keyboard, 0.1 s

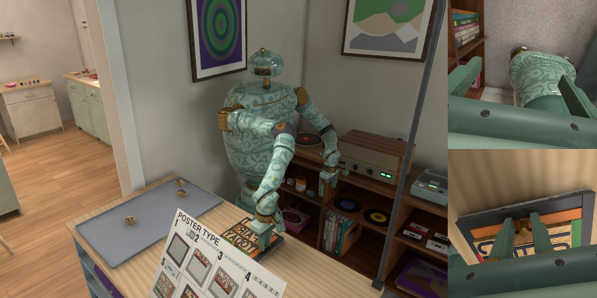R 117 817 902, 0 100 0, -72 0 -70, 24. L 524 949 1459, 0 100 0, -76 0 -65, 110. Base. Camera 1711, -2 42 91, 100 4 0

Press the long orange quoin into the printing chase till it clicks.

R> r6
